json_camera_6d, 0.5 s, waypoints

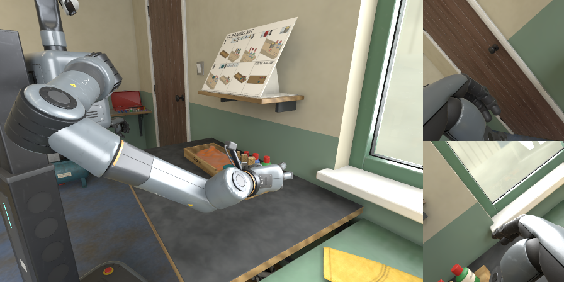R 155 82 665, 8 0 100, 100 1 -8, 96, tips 16 -13 122, 29 104 124, 6 107 125, -13 41 67. L -490 -44 1276, 13 68 72, -20 73 -66, 25, tips 17 -26 123, 25 -67 124, 6 -67 124, -14 -67 121. Camera 417, -1 -96 -29
{"right": {"position": [0.155, 0.082, 0.665], "rotation": [0.010, -1.000, -0.005, 0.997, 0.010, -0.079], "gripper": 0.096, "thumb": [0.016, -0.013, 0.122], "index": [0.029, 0.104, 0.124], "middle": [0.006, 0.107, 0.125], "ring": [-0.013, 0.041, 0.067]}, "left": {"position": [-0.490, -0.044, 1.276], "rotation": [0.971, 0.064, -0.232, -0.205, 0.727, -0.656], "gripper": 0.025, "thumb": [0.017, -0.026, 0.123], "index": [0.025, -0.067, 0.124], "middle": [0.006, -0.067, 0.124], "ring": [-0.014, -0.067, 0.121]}}

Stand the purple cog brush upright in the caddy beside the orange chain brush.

{"right": {"position": [0.157, 0.082, 0.659], "rotation": [0.017, -1.000, 0.013, 0.996, 0.016, -0.089], "gripper": 0.096, "thumb": [0.017, -0.013, 0.123], "index": [0.029, 0.105, 0.124], "middle": [0.006, 0.107, 0.125], "ring": [-0.013, 0.041, 0.067]}, "left": {"position": [-0.490, -0.043, 1.276], "rotation": [0.971, 0.063, -0.232, -0.204, 0.727, -0.656], "gripper": 0.026, "thumb": [0.017, -0.024, 0.123], "index": [0.025, -0.069, 0.124], "middle": [0.006, -0.069, 0.124], "ring": [-0.014, -0.069, 0.121]}}
